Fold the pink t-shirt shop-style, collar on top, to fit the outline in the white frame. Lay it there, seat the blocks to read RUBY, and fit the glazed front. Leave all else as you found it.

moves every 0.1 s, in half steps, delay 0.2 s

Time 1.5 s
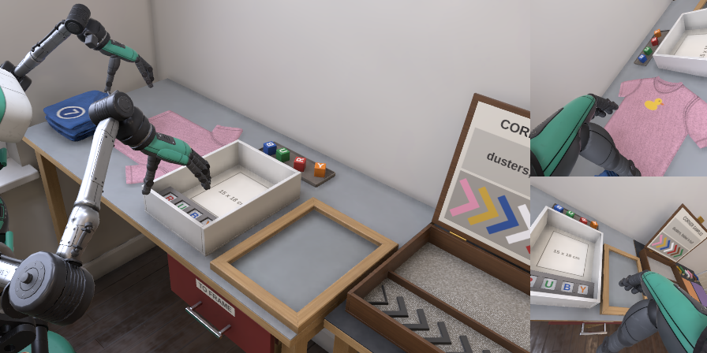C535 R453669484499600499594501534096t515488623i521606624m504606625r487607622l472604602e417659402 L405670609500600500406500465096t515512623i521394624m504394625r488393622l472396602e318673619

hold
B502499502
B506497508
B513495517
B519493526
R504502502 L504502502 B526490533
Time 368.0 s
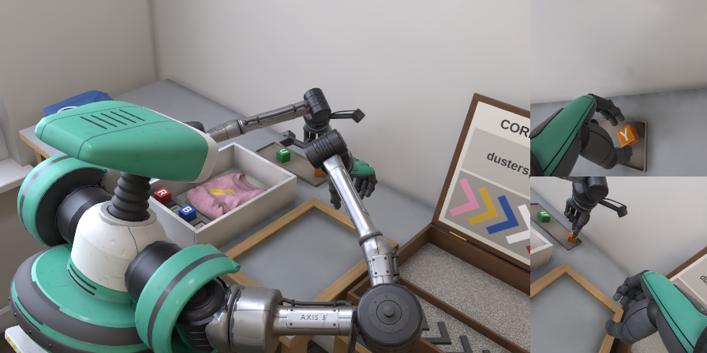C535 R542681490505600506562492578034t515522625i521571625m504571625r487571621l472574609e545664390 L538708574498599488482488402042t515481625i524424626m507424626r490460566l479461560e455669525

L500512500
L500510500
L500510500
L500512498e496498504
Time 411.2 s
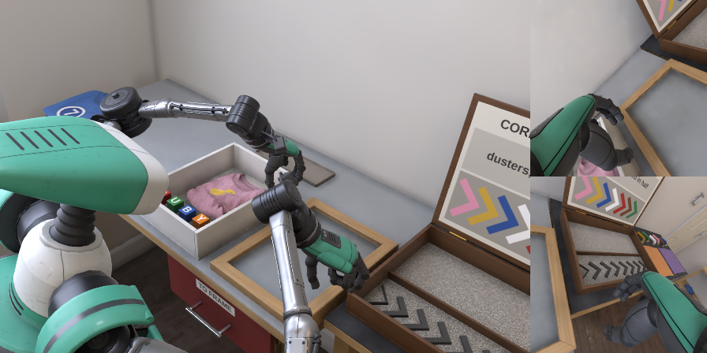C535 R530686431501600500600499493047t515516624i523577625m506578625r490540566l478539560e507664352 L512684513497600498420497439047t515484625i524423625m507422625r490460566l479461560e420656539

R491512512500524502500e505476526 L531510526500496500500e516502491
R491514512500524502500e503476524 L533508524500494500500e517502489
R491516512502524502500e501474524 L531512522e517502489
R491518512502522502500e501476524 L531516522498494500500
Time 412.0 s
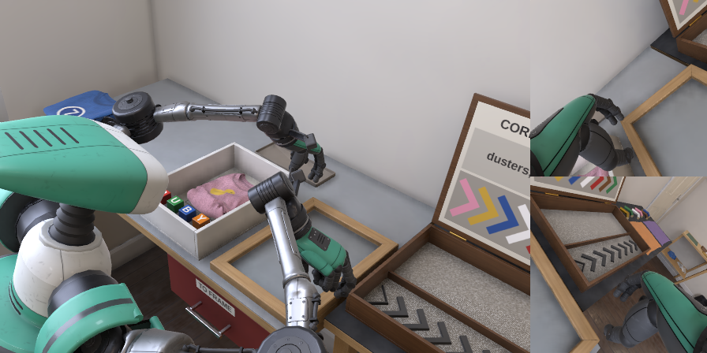C535 R526693437498600502592503461047t515516624i523577625m506578625r490540566l478539560e509653362 L524690522496600497424495435047t515484625i524423625m507422625r490460566l479461560e428657534

R493518510502520502500e497478524 L527522519
R493518510502520502500e495474522 L525522517500496500500
R492516508500520502500e497478520 L523520515500496500500
R492518508500518502500e499486522 L521522515498496500500
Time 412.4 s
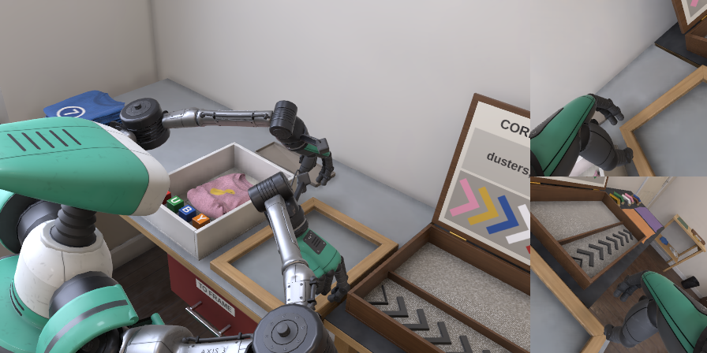C535 R525697439497600503585504448047t515516624i523577625m506578625r490540566l478539560e508649366 L530694526496600497427494432047t515484625i524423625m507422625r490460566l479461560e432659532

R494518508500516502500e499488520 L521522513
R494518506500516502500e499490518 L521524513500496500500
R494514506500516502500e499490516 L519520511
R494512506502514502500e497488516 L517518511500496500500
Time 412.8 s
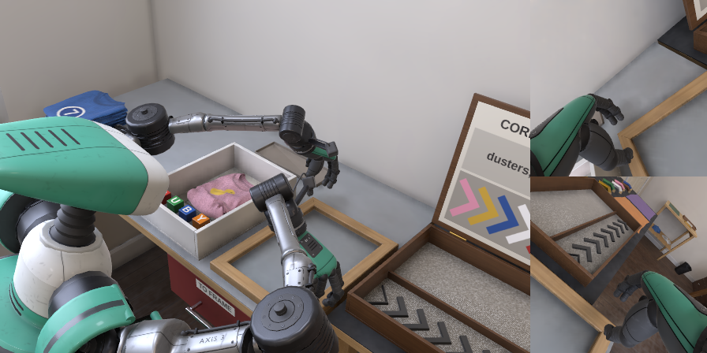C535 R524700440496600504578506438047t515516624i523577625m506578625r490540566l478539560e508646371 L534699529495600495428493431047t515484625i524423625m507422625r490460566l479461560e435661529

R494512506502512502500e497488514 L514516509
R496510504500510502500e497490514 L512514507500498500500
R498508502e498494508 L508508506
R500502500500504500500
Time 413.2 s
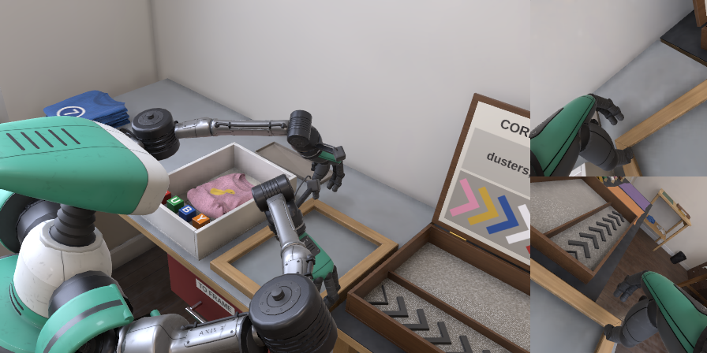C535 R523703442495600505572507431047t515516624i523577625m506578625r490540566l478539560e507643374 L537703531495600495430493429047t515484625i524423625m507422625r490460566l479461560e438663527

L500498500
hold
hold
R498502500t500503500i500499500m500499500 L500502500t500498500i500501500m500501500
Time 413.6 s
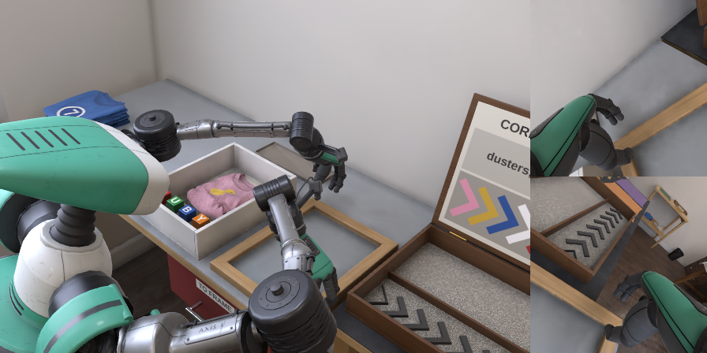C535 R523703442495600505571507430047t515516624i523577625m506578625r490540566l478539560e507643374 L538703532495600495430493429047t515484625i524423625m507422625r490460566l479461560e438663526

R498506500t500508499i500497500m500497499r500500499l501501499e496492502 L500506498
R496510500t500502500i500499500m500499500r500500501l501500500e494488502 L500508498
R496510500t500499500r500500501e494488502 L500510498
R496512498e498496502 L500510500
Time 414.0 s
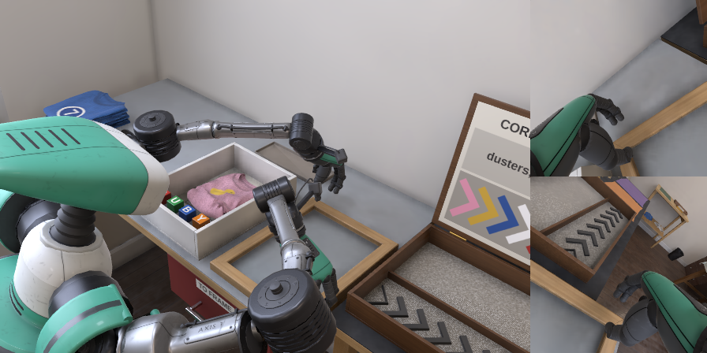C535 R522704442495600505571507430040t515521624i523576625m506576625r490540565l479539559e506642374 L538704531495600495430493429045t515483625i524423625m507423625r490460566l479461560e438664527

R498510500500502500500t500498500e500498500 L500510498
R498512500e500500504 L500510498
R498512500 L500512498
R498512500 L500512500498498500500
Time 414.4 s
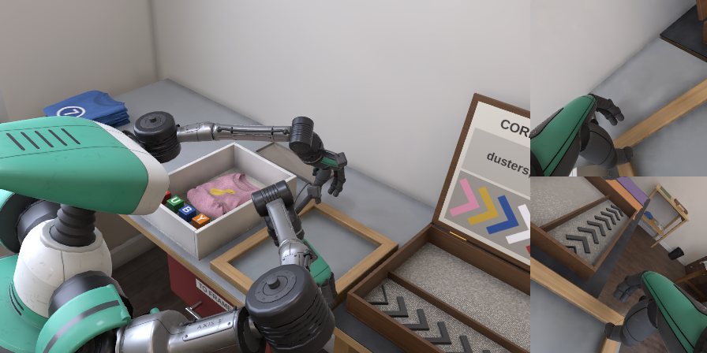C535 R522707442495600505570507429044t515518624i523576625m506577625r490540566l479539560e506641375 L538706531495600496430493429045t515482625i524423625m507423625r490460566l479461560e438665527

R500510500 L500510500
R500510498 L500510498
R498512498500502500500 L500512498
R498512500 L500512500
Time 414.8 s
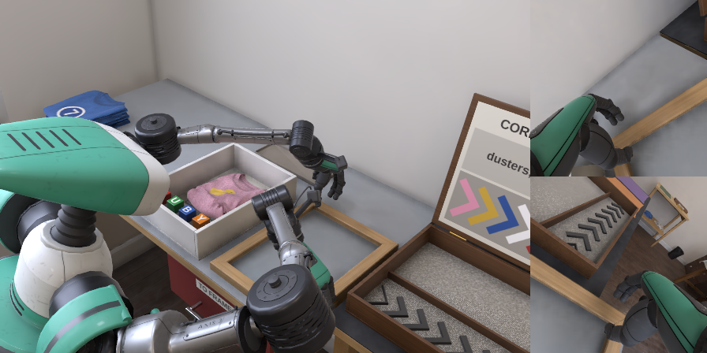C535 R522709442495600505570507429044t515517624i523576625m506577625r490540566l479539560e507642375 L538709531495600495430493429045t515482625i524423625m507423625r490460566l479461560e438666527

R500512500 L498512500
R500512500 L498510500
R500512500 L498510500
R498510500 L500510500
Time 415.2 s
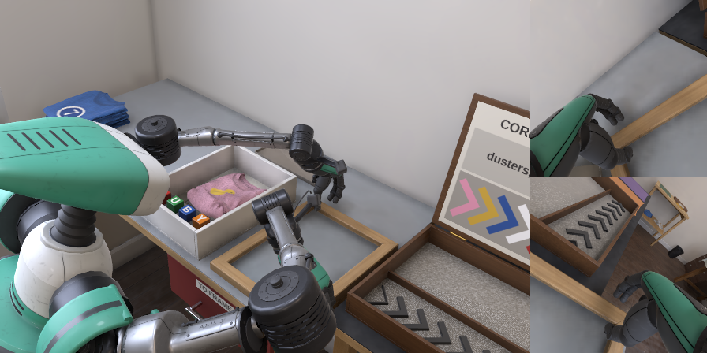C535 R522712442495600505569507428044t515517624i523576625m506577625r490540566l479539560e507643376 L538712531495600495430493429045t515482625i524423625m507423625r490460566l479461560e438667527

R500510500 L500512500
R500512500 L500512500
R500512500 L500510500
L500506500
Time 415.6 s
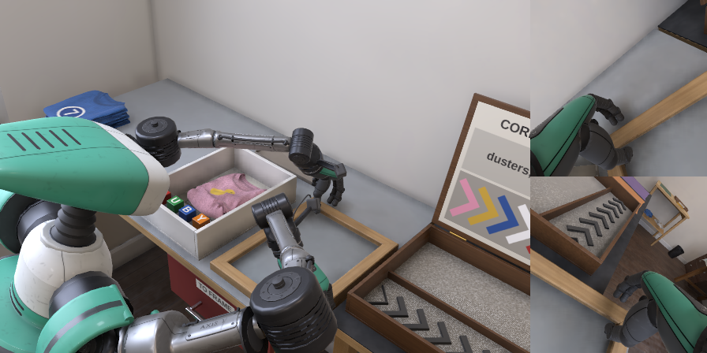C535 R522714442495600505569507428044t515517624i523576625m506577625r490540566l479539560e508644376 L538714531495600495430493429045t515482625i524423625m507423625r490460566l479461560e438668528

hold
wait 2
R500500500
R500502500
hold
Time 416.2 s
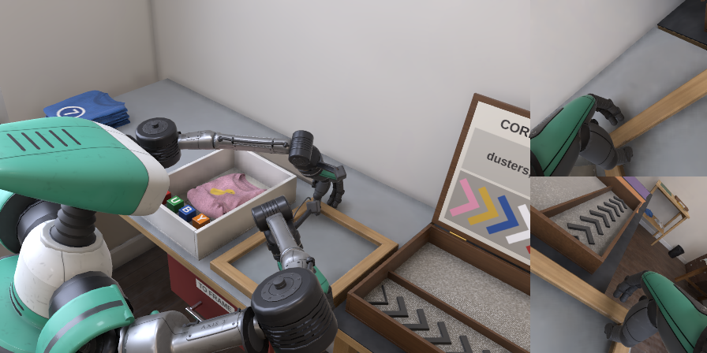C535 R522715442495600505569507428044t515517624i523576625m506577625r490540566l479539560e508644377 L538715531495600495430493429044t515482625i524423625m507423625r490460566l479461560e438669528

Lt500501500
R498500500
L498502500
R500502500
hold
L500500500
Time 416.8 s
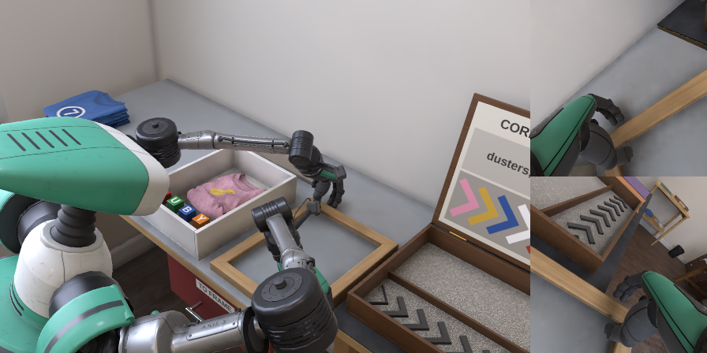C535 R522716442495600505569507428044t515518624i523576625m506577625r490540566l479539560e508645377 L538715531495600495430493429044t515482624i524423625m507423625r490460566l479461560e438669528

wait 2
Rt500505500i500495500m500495500 Lt500495500i500505500m500505500
hold
Ri500496500m500495500 Lt500495500i500505500m500505500
Rt500505500i500496500m500495500 Lt500495500i500505500m500505500
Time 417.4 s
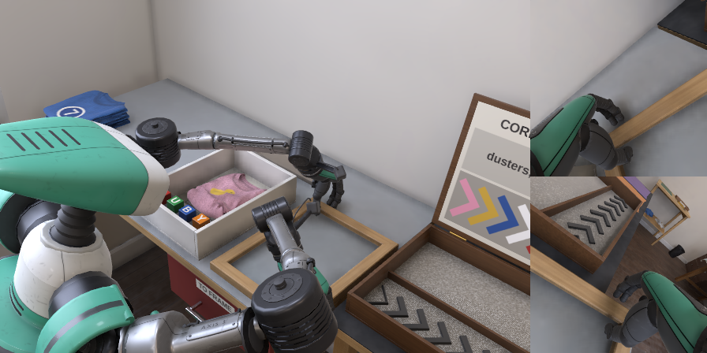C535 R522716442495600505569507428041t515518624i523573625m506574625r490540566l479539560e508645377 L538715531495600494430493429040t515481625i524426625m507426625r490460566l479461560e438669528

Ri500496500m500495500 Lt500495500i500505500m500505500
R500500498t500505500i500496500m500495500 Lt500494500i500505500m500505500
Rt500506500i500496500m500499500 Lt500494500i500505500m500505500
R500502500t500506500i500495500 Lt500493500i500501500m499500500
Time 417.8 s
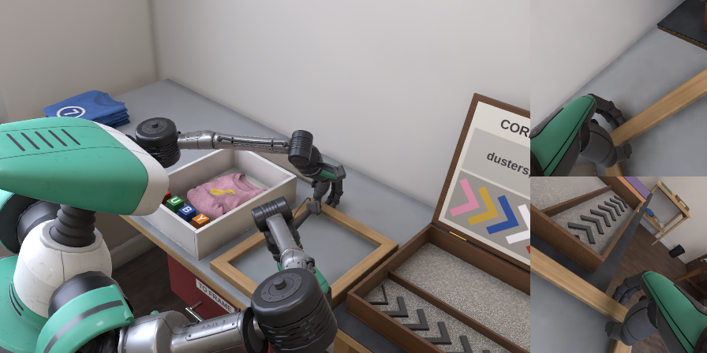C535 R522716442495600505569507428033t515521625i524569625m506568626r490540566l479539560e508645377 L538715531495600494430493429030t515477625i524432625m507432625r490460566l479461560e438669528

Rt500506500i500501500m500501500 Lt500493500m500499500
R500502500t500507500 Lt500493498i499504499m500503499
Rt500508499 Lt501483494i499511497m500510496r500500498l500499498
Rt500508499 Lt503472490i498516495m499516494r500500497l501500497
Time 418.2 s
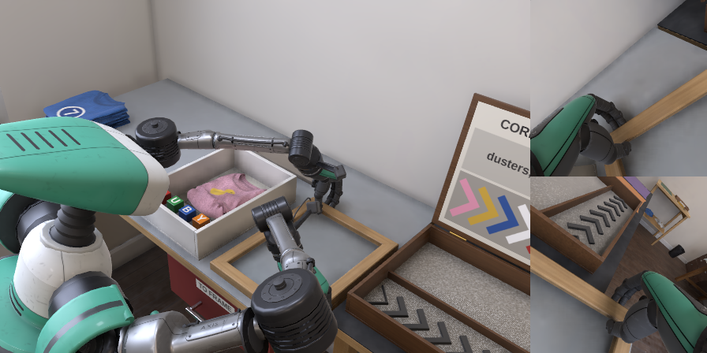C535 R522716442495600505569507428029t515525625i524568626m506569626r490540566l479539560e508645377 L538714531495600494430493429027t515474626i524433626m506432626r490460566l479461560e438669528

Rt501508499i500499500 Lt503468487i498517494m499516493r500500497l501500497
R500500498t501507498i500497499m500496498 L500500500t503468488m499515494r500500497l501500497
Rt502518495i499491498m500490497r500500498l500501498 Lr500500497
Rt503528489i498486496m499486494r500500497l500500497 Lt503469488r500500497l500500498
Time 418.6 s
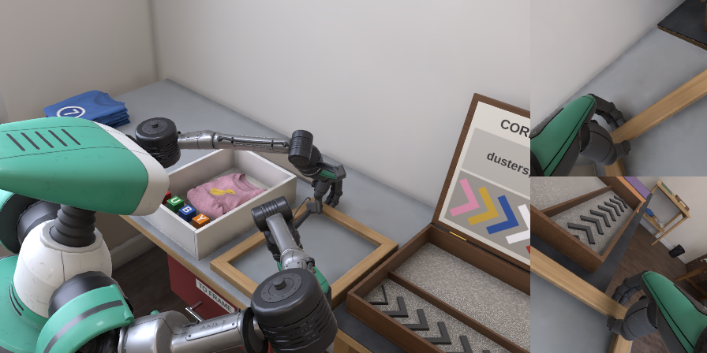C535 R522715442495600505569507428026t515528625i524569626m506569626r490540566l479539560e508645376 L538715531495600494430493429023t515472624i524435625m506435625r490460563l479461557e438669528

R502502500t503532487i498485495m499485494r500500497l501500497 Lr500500497l500500498
Rr500500497l501500497
Rr500500497 L500502500r500499498l500499498
R500500498r500500497l500500498
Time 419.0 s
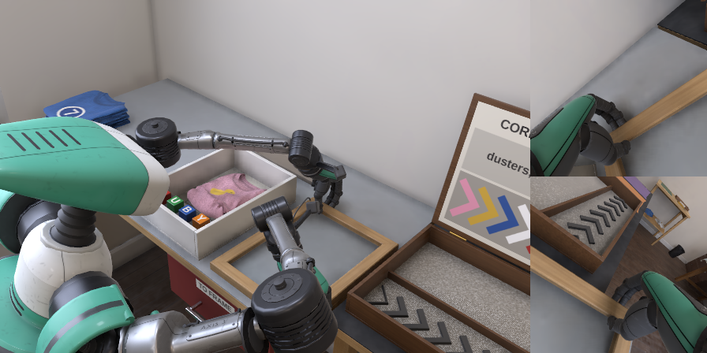C535 R522716442495600505569507428022t514529624i523567625m506567625r490540563l479539557e508645377 L538715531495600494430493429023t515472624i524435625m506435625r490460559l479461554e438669528

Rr500500497l500500498
Lr500499498l500499499
R500502500r500501497l500501498
hold
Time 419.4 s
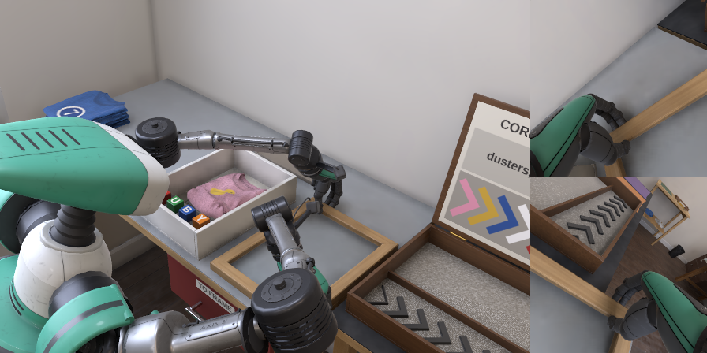C535 R522716442495600505569507428022t515530624i523567625m506567625r490540559l479539554e508645376 L538715531495600494430493429023t515472624i524435625m506435625r490459558l479460552e438669528

Lr499498499l500499499
Rr499501499l500501499
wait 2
R500498498r500502499l500501499 L500498500
R500496498 L500496500
R500492498 L500494500
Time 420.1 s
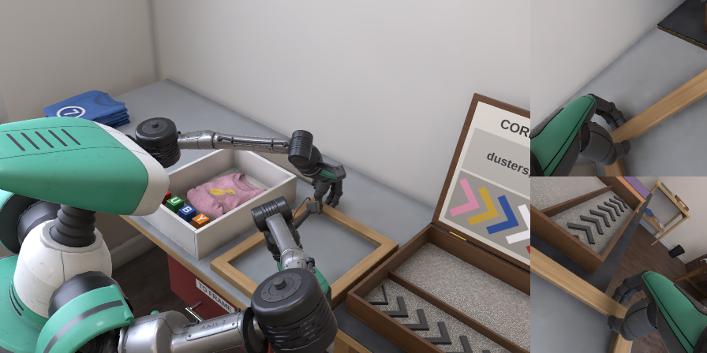C535 R522716442495600505569507428022t515530624i523567625m506567625r490541556l478541551e508645377 L538715531495600495430493429023t515472624i524435625m506435625r490457556l478458551e438669528

R500490500 L500490500
R500490500 L500488500
R498490500 L500488500
R498490498 L498490498
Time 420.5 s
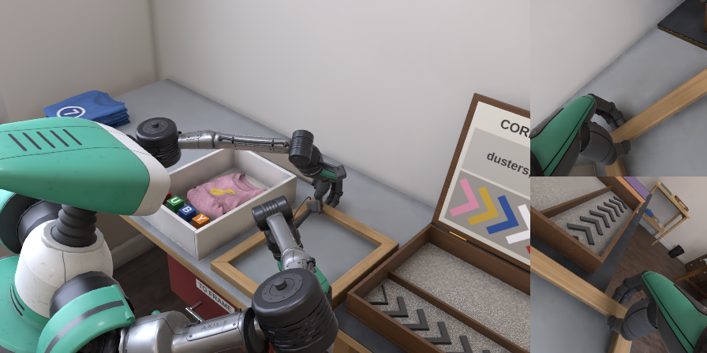C535 R522715442495600505569507428022t515530624i523567625m506567625r490543556l478542551e508644376 L538714531495600495430493429023t515472624i524435625m506435625r490457556l478458551e438668528

R498490498 L498490498
R500492498 L498492500
L500494500
hold
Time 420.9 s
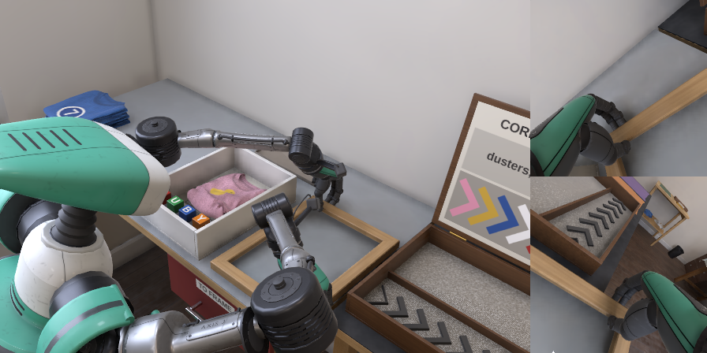C535 R522713442495600505569507428022t515530624i523567625m506567625r490543556l478542551e508644376 L538713531495600495430493429023t515473624i524435625m506435625r490457556l478458551e438668528

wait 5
R498496498
hold
hold
R498498498
hold
R498494498 L498494500
R498488498 L498488500
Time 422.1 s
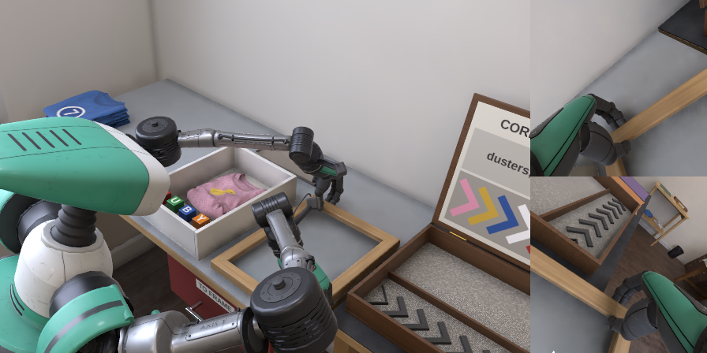C535 R522713442495600505569507428022t515530624i523567625m506567625r490543556l478542551e508644376 L538712531495600495430493429023t515473625i524436625m506435625r490457556l478458551e438668527

R498482498 L498482500
R498480498 L498478500
R498478498 L498476500
R498476498 L498474500
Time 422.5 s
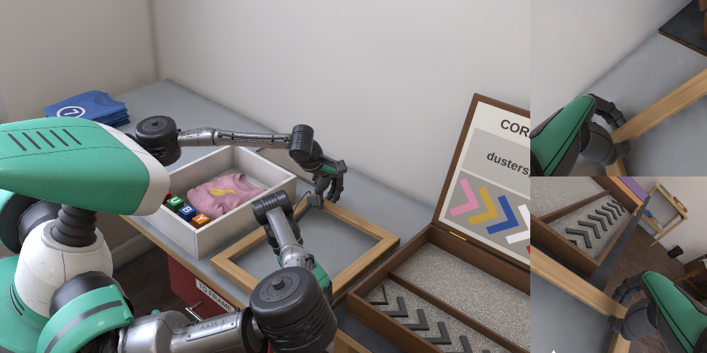C535 R522711441495600504569507428022t515530625i524567625m506567625r490543556l478542551e507643376 L538711531495600495430493429023t515473625i524436625m506435625r490457556l478458551e438667527

R498472498 L498472500
R498470498 L498470500
R498470498 L498470500
R498470498 L498468500
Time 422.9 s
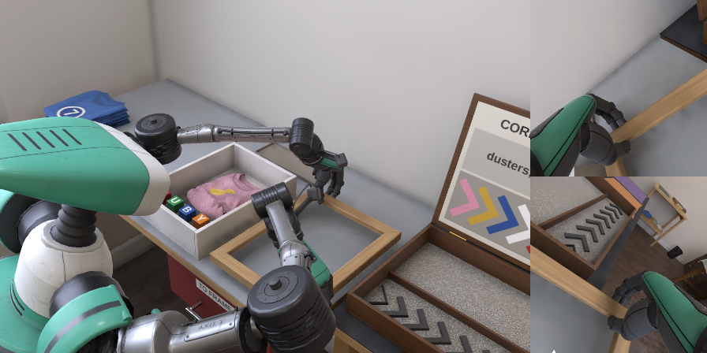C535 R522706441495600505569507428022t515530625i524567625m506567625r490543556l478542551e506642375 L538705531495600495430493429023t515473625i524436625m506435625r490457556l478458551e438665527

R498470496t502531487m500486495 L498468500
R498470496 L498468500
R498470498 L498468500
R498470498e492486496 L498468500
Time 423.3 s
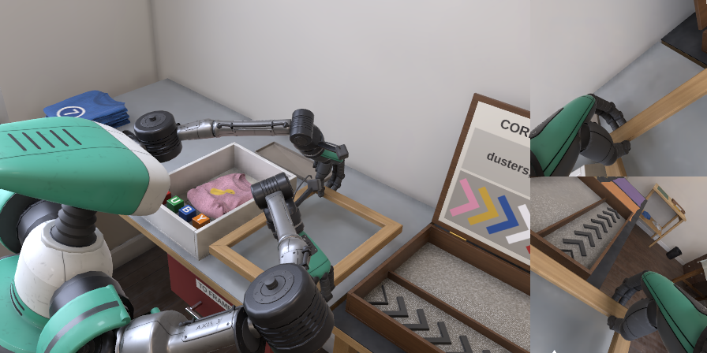C535 R522701441495600505569507428022t515530625i524567625m507567625r490543556l478542551e505640374 L538700531495600494430493429023t515473625i524436625m506435625r490457556l478458551e439663526

R496470498e492486496 L498470500
R496472498e492486496 L496472500
R498474498 L498472500
R498476498 L498474500
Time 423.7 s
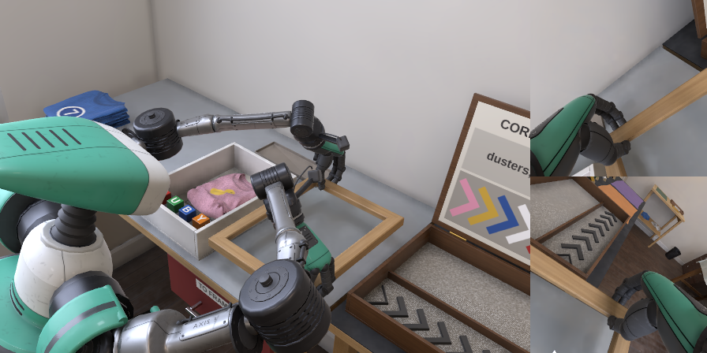C535 R521696441495600505569507428022t515530625i524567625m507567625r490543556l478542551e504638374 L538695531495600494430493429023t515473625i524436625m506435625r490457556l478458551e439661525

R498480496 L498478500
R498482498 L498480502
R498484498 L498484502
R498490498
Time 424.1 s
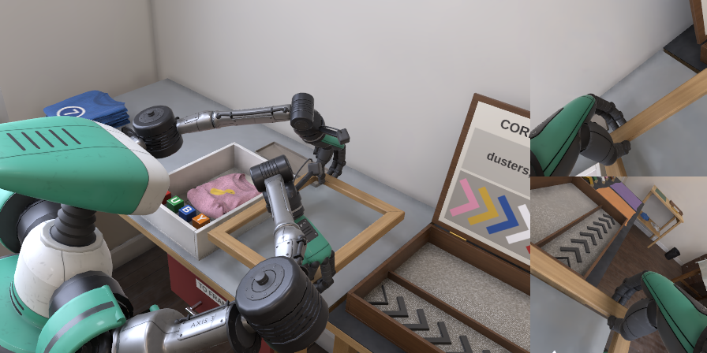C535 R521692441495600505569507428022t515530625i524567625m507567625r490543556l478542551e503637373 L537691530495600494430493429023t515473625i524436625m506436625r490457556l478458551e439659524

hold
hold
R494498502 L494496506
R488496507 L489494511
R483496513 L483494517e483492515
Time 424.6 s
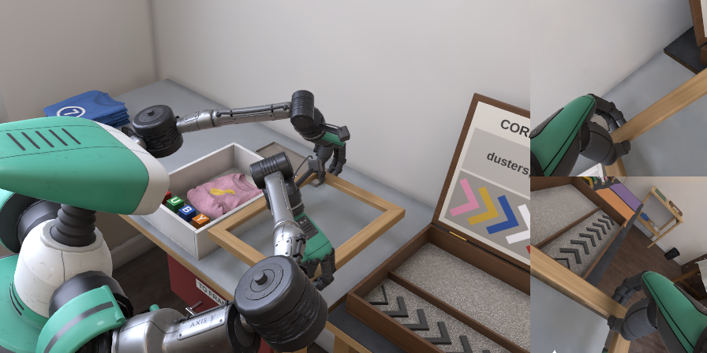C535 R521691441495600505569507428022t515530625i524567625m507567625r490543556l478542551e503636373 L537690530495600494430493429023t515473625i525436625m506436625r490457556l478458551e439659524

R481496515 L479494519
R479496515502500502500 L477494519
R477496515 L477496519500500502500
R475496517 L477496521
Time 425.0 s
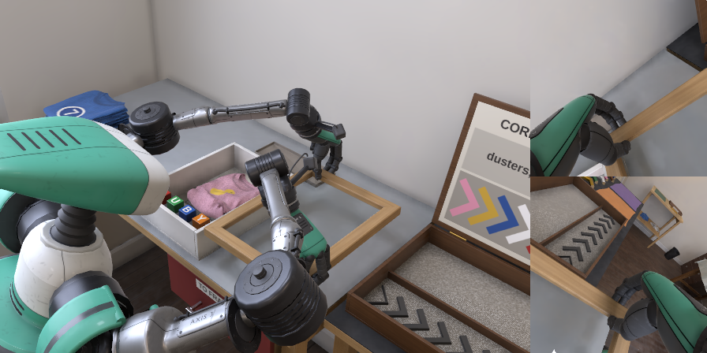C535 R518690444495600505569507428022t515530625i524567625m507567625r490543556l478542551e503635376 L534690533495600494430493429023t515473625i525436625m506436625r490457556l478458551e436658528

R473496519500500502500 L475494523
R473496521 L473494525
R473496521 L471494526502500502500
R471496522 L471494526
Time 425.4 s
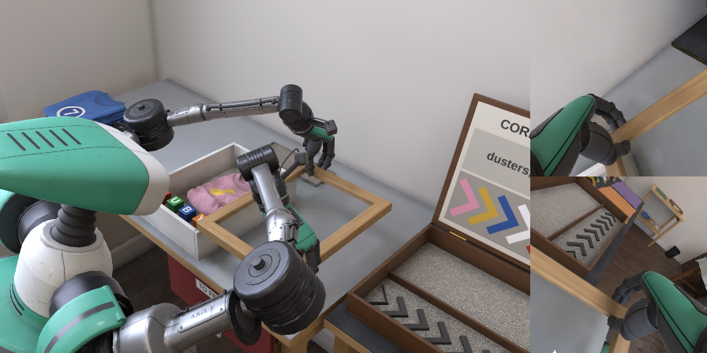C535 R514690448494600505569508428022t515530625i524567625m507567625r490543556l478542551e502634381 L530689537495600494430492429023t515473625i525436625m506436625r490457556l478458551e432658531

R471496522500500502500 L471494526
R471496522 L471494528
R471496524e491490524 L471496528500500502500
R471494522502500502500e489490525 L473494527
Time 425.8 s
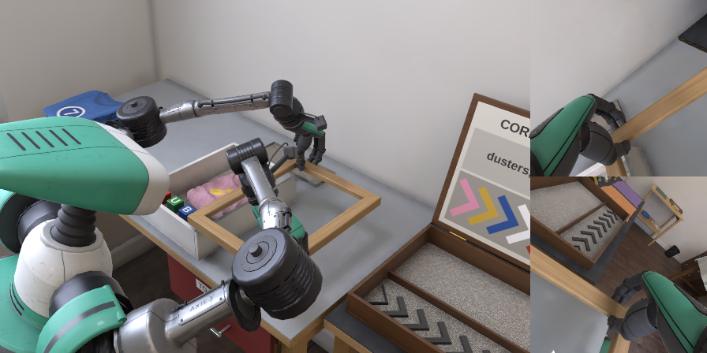C535 R508690453494600505569508428022t515530625i524567625m507567625r490543556l478542551e501633386 L525689542494600495430493429023t515473625i525436625m506436625r490457556l478458551e427659535

R471494522e491492522 L473494525
R473496519e493496522 L473494523500500502500
R473496519500500502500e493494520 L473494523
R475496519 L475496523
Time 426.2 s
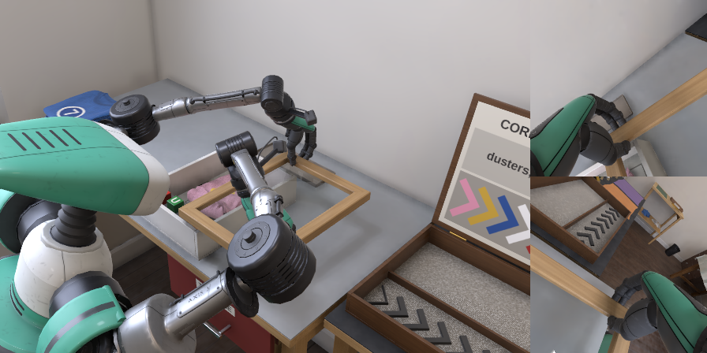C535 R503689457493600505569509428022t515529625i524567625m507567625r490543556l478542551e500632391 L519688547493600495430492429023t515473625i525436625m506436625r490457556l478458551e422659538

R475496517500498502500 L475494523
R477498515 L477496521
R479496513 L479496517500500502500
R483496511 L483496517e488492505
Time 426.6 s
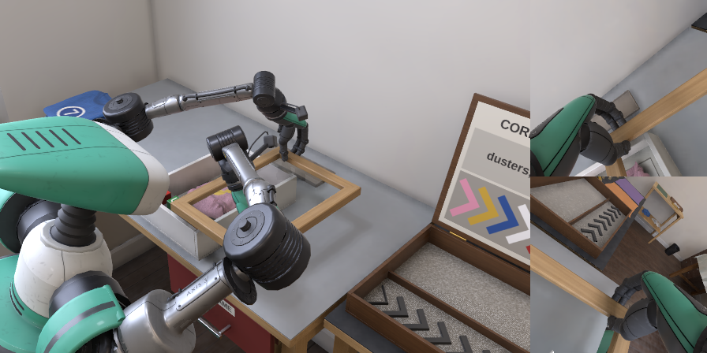C535 R498689462493600505569509428022t515529625i524566625m507567625r490543556l478542551e498631396 L515688551493600495430491429023t515473625i525436625m506436625r490457556l478458551e418660541

R484496509500500502500 L487494515
R490498505 L490494509
R494498500
hold
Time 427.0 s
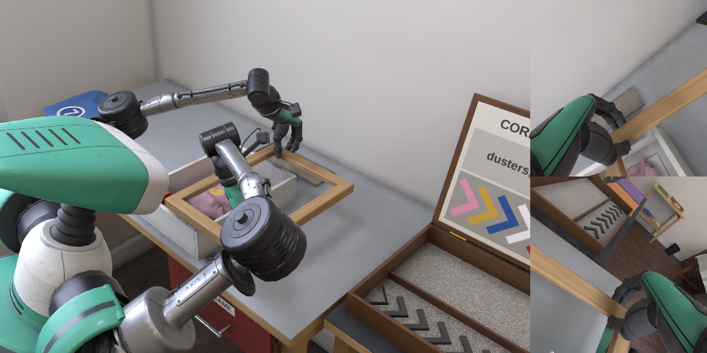C535 R495688464492600505569509428022t515529625i524566625m507567625r490543556l478542551e497630399 L512687553492600495430491429023t515473625i525436625m506436625r490457556l478458551e416659542

hold
hold
R494498502 L492494506
R488498507 L489496511
